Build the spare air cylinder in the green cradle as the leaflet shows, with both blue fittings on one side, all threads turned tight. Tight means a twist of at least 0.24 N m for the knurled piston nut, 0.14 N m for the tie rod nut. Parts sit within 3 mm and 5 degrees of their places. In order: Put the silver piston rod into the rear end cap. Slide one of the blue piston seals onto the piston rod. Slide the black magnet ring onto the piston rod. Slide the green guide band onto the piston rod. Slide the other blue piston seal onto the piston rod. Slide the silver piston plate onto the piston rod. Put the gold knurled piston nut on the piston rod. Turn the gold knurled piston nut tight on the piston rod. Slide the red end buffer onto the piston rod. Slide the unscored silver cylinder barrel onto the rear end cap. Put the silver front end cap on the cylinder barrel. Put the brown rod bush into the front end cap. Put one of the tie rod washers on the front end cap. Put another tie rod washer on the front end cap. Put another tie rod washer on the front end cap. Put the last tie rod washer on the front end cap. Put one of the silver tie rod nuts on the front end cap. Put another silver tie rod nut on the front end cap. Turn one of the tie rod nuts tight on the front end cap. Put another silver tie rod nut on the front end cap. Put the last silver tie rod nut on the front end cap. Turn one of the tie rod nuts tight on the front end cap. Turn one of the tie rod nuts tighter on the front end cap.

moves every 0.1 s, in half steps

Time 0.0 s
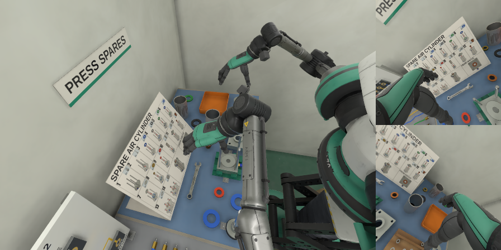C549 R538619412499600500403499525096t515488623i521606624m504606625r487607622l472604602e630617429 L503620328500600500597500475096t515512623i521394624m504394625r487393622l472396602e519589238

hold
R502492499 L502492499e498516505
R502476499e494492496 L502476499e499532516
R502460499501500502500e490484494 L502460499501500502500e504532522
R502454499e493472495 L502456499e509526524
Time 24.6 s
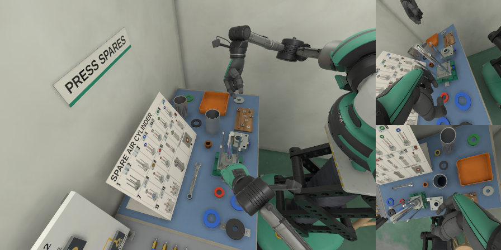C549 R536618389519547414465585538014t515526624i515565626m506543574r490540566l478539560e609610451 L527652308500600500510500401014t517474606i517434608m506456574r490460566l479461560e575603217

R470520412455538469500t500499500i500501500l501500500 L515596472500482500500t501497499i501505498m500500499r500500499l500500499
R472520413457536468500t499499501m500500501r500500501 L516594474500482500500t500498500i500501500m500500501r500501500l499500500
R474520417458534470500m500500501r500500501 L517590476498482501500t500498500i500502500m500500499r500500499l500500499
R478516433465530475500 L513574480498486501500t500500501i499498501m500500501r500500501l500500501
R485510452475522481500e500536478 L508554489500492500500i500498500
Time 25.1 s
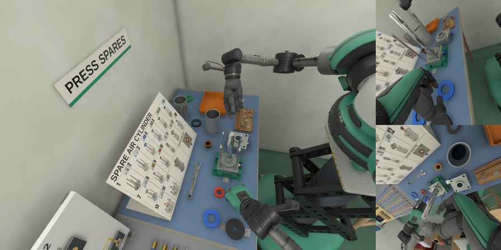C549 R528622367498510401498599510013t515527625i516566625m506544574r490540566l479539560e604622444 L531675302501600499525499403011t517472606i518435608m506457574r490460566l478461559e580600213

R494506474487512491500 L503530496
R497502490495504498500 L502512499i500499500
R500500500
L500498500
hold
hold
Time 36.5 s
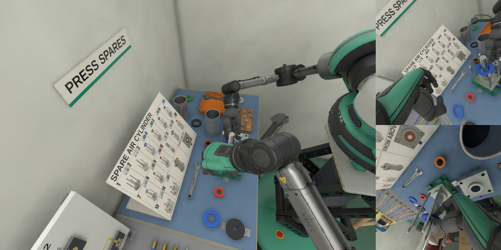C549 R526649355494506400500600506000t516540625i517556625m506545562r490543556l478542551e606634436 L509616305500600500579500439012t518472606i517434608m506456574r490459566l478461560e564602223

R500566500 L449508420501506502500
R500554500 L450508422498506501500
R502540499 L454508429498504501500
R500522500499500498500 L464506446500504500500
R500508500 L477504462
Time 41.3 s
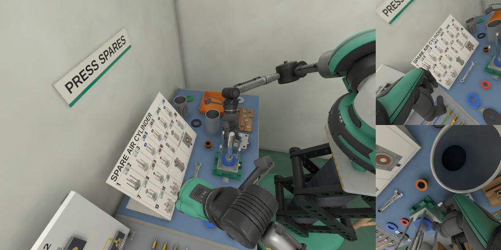C549 R527667366494531405501595531007t515531624i515562625m506544574r490540566l479539559e608632439 L496618286500600500576500435012t518472606i517434608m506456574r490459566l478461560e574596216

R501482502
R502466504
R500452504
R500444504
R500450504
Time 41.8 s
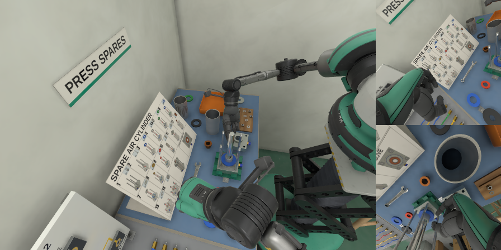C549 R527656367493531405501595531007t515531624i515562625m506544574r490540566l479539559e607629441 L496618286500600500576500435012t518472606i517434608m506456574r490459566l478461560e574596216

R502462504
R501478502
hold
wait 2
Rt500499500i499502500
Rt500490502i499513502
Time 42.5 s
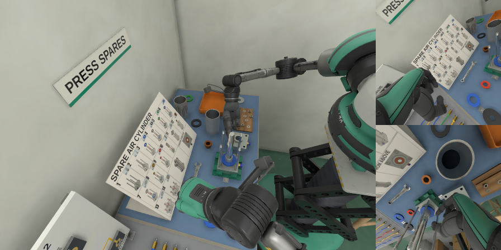C549 R527652368494531405501595531008t515531624i515563625m506544574r490540566l479539559e607628441 L496618286500600500576500435012t518472606i517434608m506456574r490459566l478461560e574596216

Rt500475502i499528502
Rt500464499i499535499
Rt501468497i501529496
Ri501516496
Rt500491498
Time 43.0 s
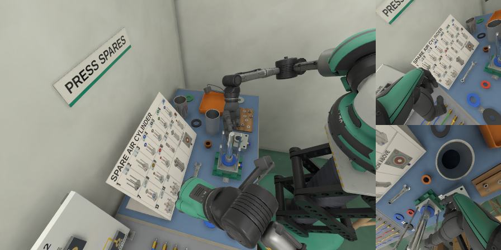C549 R527652368494531405501595531068t515490624i515603624m506544575r490540566l479539559e607628441 L496618286500600500576500435012t518472606i517434608m506456574r490459566l478461560e574596216

hold
hold
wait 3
Lt500502503i499497505
Lt500511513i497486514
Lt499526517i497471516
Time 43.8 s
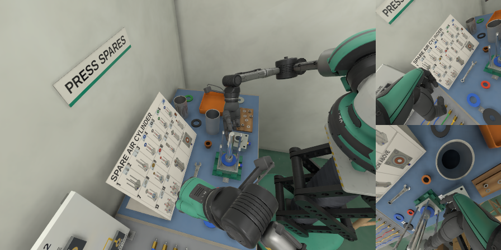C549 R527652368494531405501595531072t515487623i515605623m506544575r490540566l479539559e607628441 L496618286500600500576500435015t518474609i516431612m506456574r490459566l478461560e574596216

Lt498531513i499468509
Lt498527504i501481502
Li501490498
Lt499507498i501496499
hold
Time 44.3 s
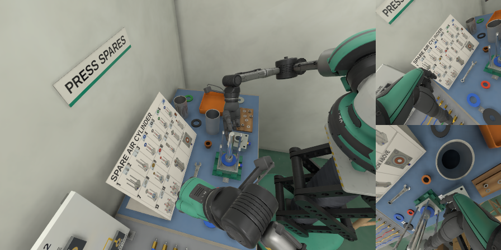C549 R527652368494531405501595531072t515487623i515605623m506544575r490540566l479539559e607628441 L496618286500600500576500435070t516511623i515395624m506456574r490459566l478461560e574596216

hold
hold
hold
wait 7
R502480508504492504500t500507502i500493502 L504500509502490490500t500492502i500508502
R503458519505482511500t500512502i500486502 L508500521507480479500t500486502i500514502
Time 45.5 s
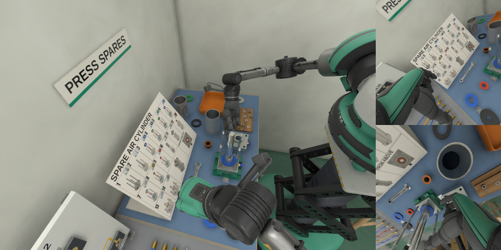C549 R527649369497532405498595532067t515491624i515601625m506544575r490540566l479539559e606627442 L497618287505600502579497439065t515508624i515399625m506456574r490459566l478461560e573597217

R504438536510468524500t500515500i500483496 L513504531512470465500t500483501i500516501
R507426550515454535500t500511498i500487493 L516506537513460455500t500488500i500512500
R508422556517446538500t500509493i500489486 L518506540514456453500t500489500i500511500
R504428561517444538500t500510487i501489487 L521506541514454453500t500488500i500512500
R490444565518444540500t501510485i501490491 L522506540515454450500t500487500i500512500
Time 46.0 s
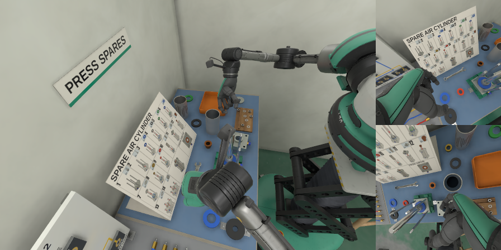C549 R530631384525549417453581534034t515512615i516577610m506544575r490540566l479539559e605617446 L503620298541588524590467471033t515486625i515421625m506456574r490459566l478461560e562604225

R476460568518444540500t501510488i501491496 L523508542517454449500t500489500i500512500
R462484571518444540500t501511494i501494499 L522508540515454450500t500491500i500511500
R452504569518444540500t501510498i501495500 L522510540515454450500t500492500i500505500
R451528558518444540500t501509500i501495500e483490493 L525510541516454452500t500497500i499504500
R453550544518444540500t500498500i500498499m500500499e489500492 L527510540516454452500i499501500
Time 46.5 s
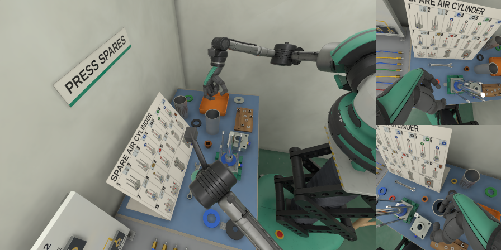C549 R519632403539574445415552509014t517526607i518567608m506544574r490540566l479539559e600612446 L511621311558558558571430499015t515475625i515432626m506456574r490459566l478461560e559609230

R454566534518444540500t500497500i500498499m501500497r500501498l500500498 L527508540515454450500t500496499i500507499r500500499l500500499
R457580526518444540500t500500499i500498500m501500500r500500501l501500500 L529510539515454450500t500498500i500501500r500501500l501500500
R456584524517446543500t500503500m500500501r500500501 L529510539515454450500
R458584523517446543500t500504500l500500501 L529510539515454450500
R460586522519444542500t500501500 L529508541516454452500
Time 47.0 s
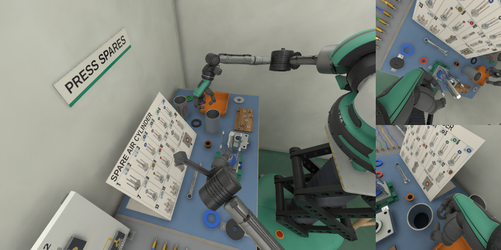C549 R507654412528594479408520467013t517526606i518565608m506544574r490540566l479539559e598617442 L518623323545522587528405510013t515473625i515434626m506456574r490460566l479461560e563613228

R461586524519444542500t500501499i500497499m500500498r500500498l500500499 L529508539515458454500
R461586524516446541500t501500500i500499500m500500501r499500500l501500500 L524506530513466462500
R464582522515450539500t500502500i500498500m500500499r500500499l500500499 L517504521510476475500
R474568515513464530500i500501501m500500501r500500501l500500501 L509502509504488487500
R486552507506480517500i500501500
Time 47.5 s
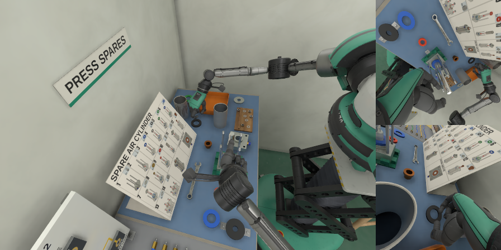C549 R497675419502600499427501432011t517528606i518564608m506543573r490540566l479539559e595624436 L522623330526505596501400505013t515473625i515434626m506456574r490460566l479461560e568614225

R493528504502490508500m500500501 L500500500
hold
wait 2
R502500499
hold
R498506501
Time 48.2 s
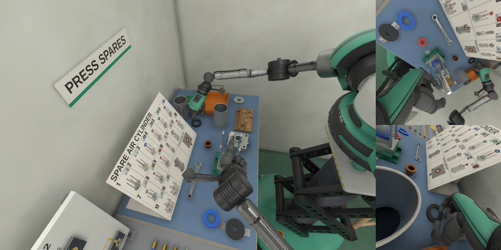C549 R496677419500600500429499430011t517529606i518565608m506543574r490540566l479539560e595625435 L522623330526505596501400505013t515473625i515434626m506456574r490460566l479461560e568614225

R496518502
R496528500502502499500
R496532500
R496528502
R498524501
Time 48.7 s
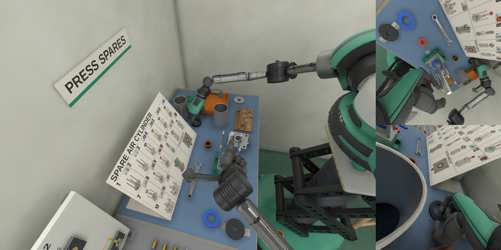C549 R495684420500600500428500430011t517529606i518565608m506543574r490540566l479539560e593626432 L522623330527505596501400505013t515473625i515434626m506456574r490460566l479461560e568614225

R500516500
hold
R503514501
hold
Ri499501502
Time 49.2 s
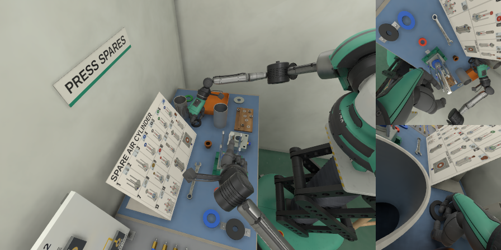C549 R495684419498600499428498430010t517529606i518564607m506543574r490540566l479539560e593627432 L522623330527505596501400505013t515473625i515434626m506456574r490460566l479461560e568614225

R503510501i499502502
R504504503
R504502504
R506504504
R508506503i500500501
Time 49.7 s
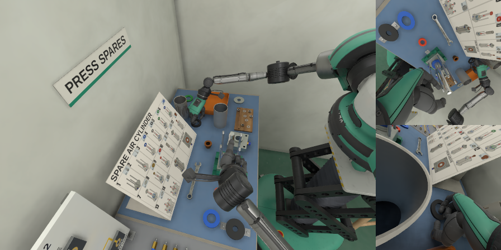C549 R496684420499600500428500430011t517529606i517566608m506543574r490540566l479539560e594627432 L522623330527505596501400505013t515473625i515434626m506456574r490460566l479461560e568614225

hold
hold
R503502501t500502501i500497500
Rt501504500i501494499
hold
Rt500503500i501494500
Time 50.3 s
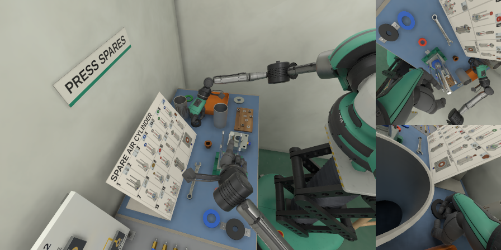C549 R496685420500600500428500430005t518532606i518561608m506543574r490540566l479539560e594627433 L522623330527505596501400505013t515473625i515434626m506456574r490460566l479461560e568614225

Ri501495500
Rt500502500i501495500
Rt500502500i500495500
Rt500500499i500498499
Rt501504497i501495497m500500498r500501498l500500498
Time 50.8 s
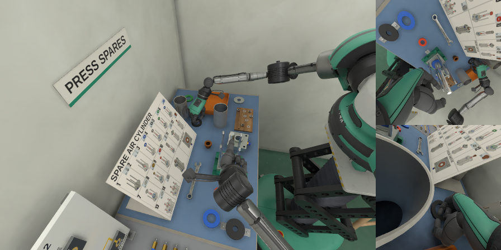C549 R496685420500600501428500430003t517533606i519557608m506543574r490540566l479539560e594627433 L522623330527505596501400505013t515473625i515434626m506456574r490460566l479461560e568614225

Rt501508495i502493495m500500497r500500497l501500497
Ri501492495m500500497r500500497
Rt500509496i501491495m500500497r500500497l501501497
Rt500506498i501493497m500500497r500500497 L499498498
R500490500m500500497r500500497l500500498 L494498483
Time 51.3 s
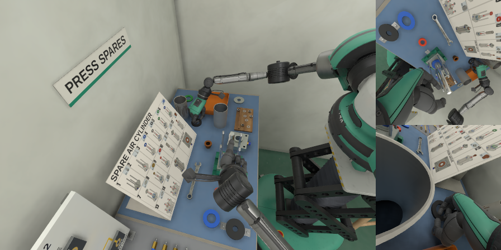C549 R496684420500600501428500430002t518534606i519557608m506544569r490540561l479540555e594627433 L522623329527505596501400505013t515473625i515434626m506456574r490460566l479461560e568614225

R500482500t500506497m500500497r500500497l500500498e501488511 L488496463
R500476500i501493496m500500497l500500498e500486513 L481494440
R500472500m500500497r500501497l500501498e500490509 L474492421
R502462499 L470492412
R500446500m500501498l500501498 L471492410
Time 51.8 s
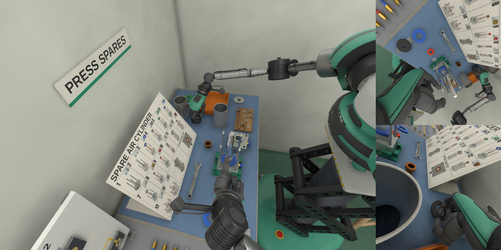C549 R496676420500600501428500430002t518534606i518557608m506544565r490541557l479541552e595624435 L515622310526505596501400505013t515473625i515434626m506456574r490460566l479461560e573607219

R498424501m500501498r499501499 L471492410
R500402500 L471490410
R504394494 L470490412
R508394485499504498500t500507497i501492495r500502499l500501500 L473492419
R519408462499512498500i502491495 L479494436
